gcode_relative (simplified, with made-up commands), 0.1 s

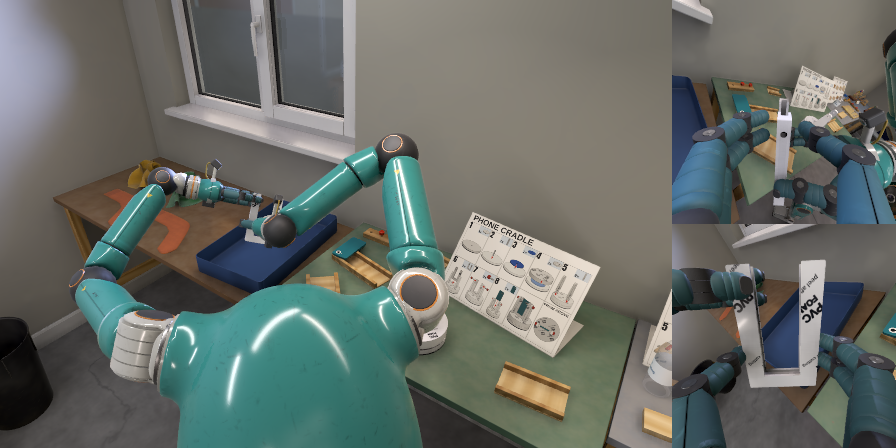R 545 33 221, 87 15 -46, 0 -95 -32, 73, tips 0 -49 145, 12 42 147, -12 42 147. L 583 47 284, -1 -95 -32, -87 -15 47, 31, tips 0 24 146, 12 -24 147, -12 -24 147. Base. Camera -500 8 855, 84 -14 -52, -17 -99 -2

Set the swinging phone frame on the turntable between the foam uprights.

T1 G91 G1 X0.0 Y0.0 Z0.0 A0.0 B0.0 C0.0 S58.3
T2 G91 G1 X0.0 Y0.0 Z0.0 A0.0 B0.0 C0.0 S22.7
T2 M100 (thumb) 0.0 -2.1 0.0
T2 M100 (index) 0.0 1.9 0.0
T2 M100 (middle) 0.0 1.8 0.0
